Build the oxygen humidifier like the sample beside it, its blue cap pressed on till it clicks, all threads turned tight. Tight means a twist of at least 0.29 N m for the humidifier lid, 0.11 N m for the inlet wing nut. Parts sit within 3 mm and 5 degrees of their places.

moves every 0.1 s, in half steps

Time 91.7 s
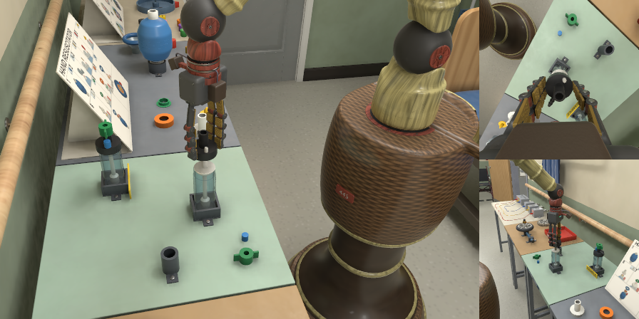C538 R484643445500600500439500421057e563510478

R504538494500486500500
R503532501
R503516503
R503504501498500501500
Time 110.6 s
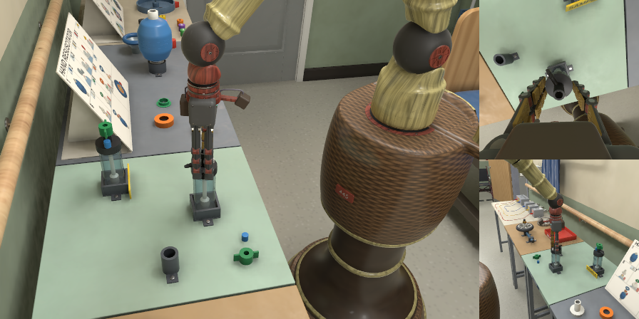C538 R484654445500600500502500600057e557514475

R502498499500500500490
R503498501500522500500
R503498501498562501500
R503498501498594501500
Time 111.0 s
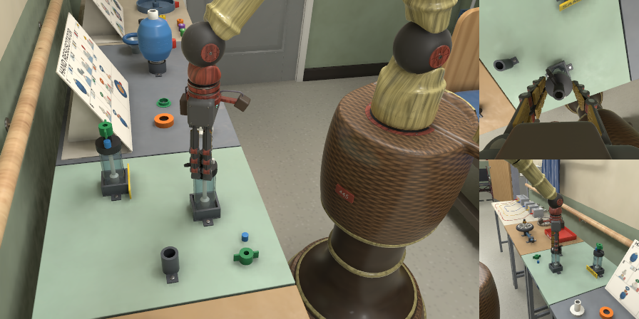C538 R484654445500600501512499599057e557514475

R502498499498606501500
R502498499500608500500
R502498499498608501500
R501498502498608501500
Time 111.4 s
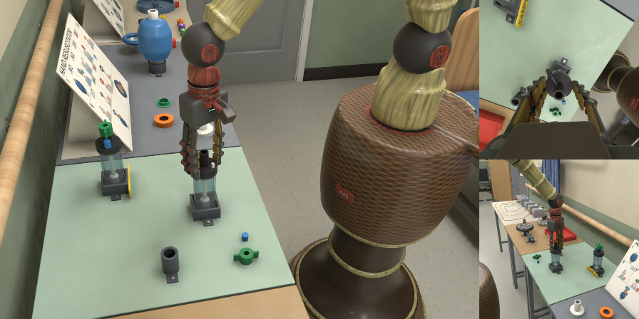C538 R484654445500600501581499559057e557514475

R501498502498608501500
R503498501498598501500
R503498501498580501500
R503498501498562501500
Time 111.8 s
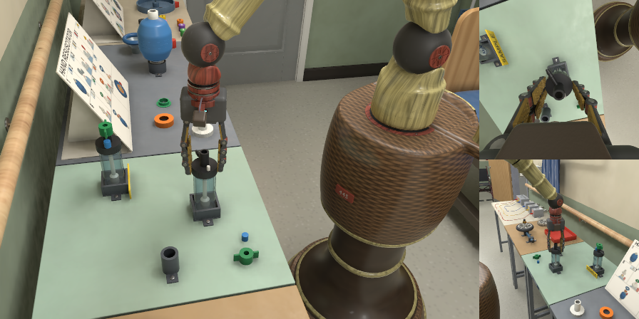C538 R484654445500600500600500496057e557514475

R503498501500548500500
R502498499500536500500
R503498501500530500500
R503498501500526500500
